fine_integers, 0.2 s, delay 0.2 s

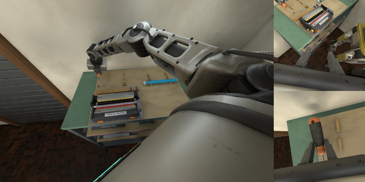R 675 -145 69, 41 3 -91, -43 -88 -22, 29. L 340 237 235, 0 -70 -71, -100 -1 0, 48. Base. Head -38 51. Camera 100 -46 499, 50 -38 -78, -61 -79 0
67483,-14477,6871,-28630,7228,-5973,2896,34011,23692,23471,17705,-17610,7251,4773,0,0,0,-6561,8937

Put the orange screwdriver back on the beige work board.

68011,-14641,4395,-28506,8229,-6312,0,33981,23707,23457,17699,-17598,7246,4773,0,-5,-4,-6553,8936
